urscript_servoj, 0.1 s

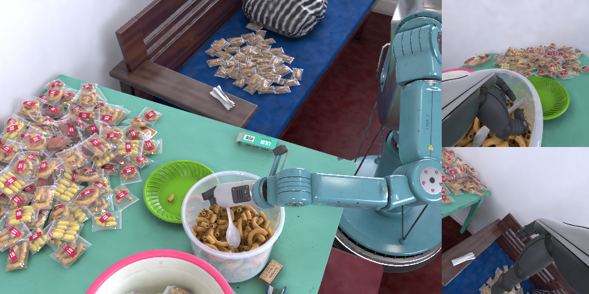R joints 111 8 -77 88 61 -96 75, 567 25 281, 0 0 -100, 100 0 0, 96, tips 15 -12 123, 21 106 124, 4 106 125. L joints -23 54 53 93 84 -57 14, 415 612 108, 35 -41 -84, -82 -57 -6, 12, tips 17 -28 106, 17 -66 108, 7 -44 74. Torso joints 208. Camera 160 1269 1085, 25 -61 -75, -93 -38 1
servoj([1.9346, 0.1331, -1.3489, 1.5316, 1.0650, -1.6829, 1.3132]) # right
rq_move(0) # right
set_thumb([0.015, -0.012, 0.123]) # right
set_index([0.021, 0.106, 0.124]) # right
set_middle([0.004, 0.106, 0.125]) # right
servoj([-0.3931, 0.9359, 0.9334, 1.6169, 1.4703, -0.9924, 0.2449]) # left
rq_move(224) # left
set_thumb([0.017, -0.028, 0.106]) # left
set_index([0.017, -0.066, 0.108]) # left
set_middle([0.007, -0.044, 0.074]) # left
set_torso([0.208])

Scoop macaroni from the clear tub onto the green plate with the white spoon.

rq_move(225) # left
set_middle([0.007, -0.044, 0.073]) # left
